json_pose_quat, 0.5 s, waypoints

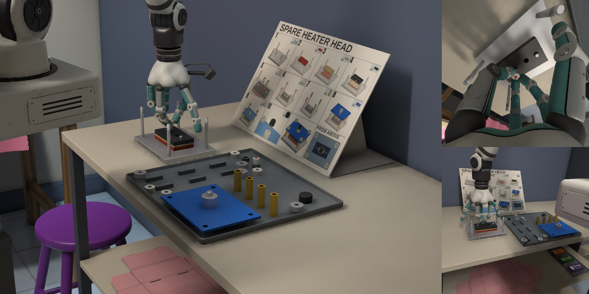R 559 215 70, 0 0 -100, -98 21 0, 10, tips 0 -13 146, 89 -29 145, 8 11 146, -7 10 146, -89 -29 145. Base. Camera -484 -1125 645, 63 69 -36, 74 -67 1
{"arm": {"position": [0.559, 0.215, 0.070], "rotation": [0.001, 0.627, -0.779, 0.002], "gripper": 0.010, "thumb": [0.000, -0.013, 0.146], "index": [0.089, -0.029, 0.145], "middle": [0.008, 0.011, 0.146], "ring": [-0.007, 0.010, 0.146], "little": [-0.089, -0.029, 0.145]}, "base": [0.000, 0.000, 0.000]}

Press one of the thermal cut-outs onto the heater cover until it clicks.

{"arm": {"position": [0.562, 0.216, 0.063], "rotation": [0.001, 0.627, -0.779, 0.001], "gripper": 0.000, "thumb": [0.000, 0.003, 0.136], "middle": [-0.001, -0.002, 0.136], "ring": [0.002, -0.002, 0.137]}}
